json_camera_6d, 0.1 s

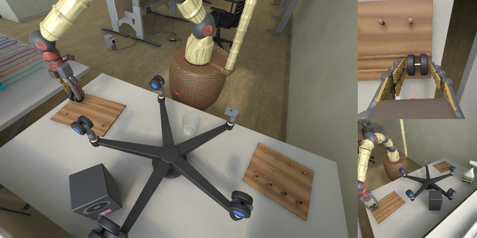R -562 -140 862, -5 63 78, -95 -27 16, 59. Base. Camera 679, 6 -63 -78
{"arm": {"position": [-0.562, -0.140, 0.862], "rotation": [-0.310, 0.730, -0.609, -0.949, -0.273, 0.156], "gripper": 0.059}, "base": [0.000, 0.000, 0.000]}

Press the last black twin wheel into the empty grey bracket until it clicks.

{"arm": {"position": [-0.562, -0.139, 0.862], "rotation": [-0.310, 0.730, -0.609, -0.949, -0.273, 0.156], "gripper": 0.019}, "base": [0.000, 0.000, 0.000]}
